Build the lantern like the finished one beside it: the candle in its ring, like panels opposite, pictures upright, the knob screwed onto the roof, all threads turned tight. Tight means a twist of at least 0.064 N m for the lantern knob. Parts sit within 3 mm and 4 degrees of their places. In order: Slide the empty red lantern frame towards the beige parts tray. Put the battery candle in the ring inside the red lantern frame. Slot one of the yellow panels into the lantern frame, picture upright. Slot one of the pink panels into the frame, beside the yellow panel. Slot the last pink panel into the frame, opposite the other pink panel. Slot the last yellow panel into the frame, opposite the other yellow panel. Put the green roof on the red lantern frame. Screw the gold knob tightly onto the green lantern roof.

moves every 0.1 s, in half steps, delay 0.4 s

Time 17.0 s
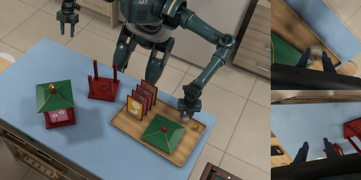C551 R417786574489594466595500469046e394744661 L578825468498600500600502497036e622751527

L469398513
Re502500500 L456406519e488482488
L445424524502494500500
L441444527502484500500
L443462526500474500500
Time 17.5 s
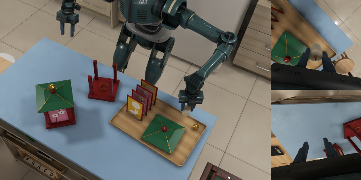C551 R417786574489594466595500469046e394744661 L576806469498600499600502496036e624748529

L447474526500466500500
L442480529500462500500
L432484532500460500500e468484476
Re502496498 L417488538500462500500
L407488542500462500500
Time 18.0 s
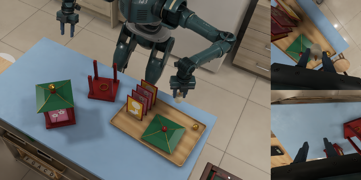C551 R417786574489594466595500469046e394744661 L563788475499600500600501507036e619745525

L402492547500462502500
L402492547500460502500
L402492547500460502500
L400490547502462500500
L400490547500462500500
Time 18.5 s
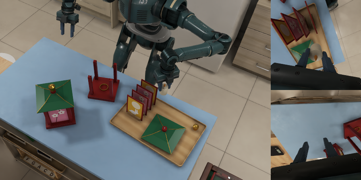C551 R417786574489594466595500469046e394744661 L544783484500600499592500540036e611741517

L400490547500462502500e416476476
L402492547500462502500e415474482
L402492547500460502500
L402492547500460502500
L405492544500462502500
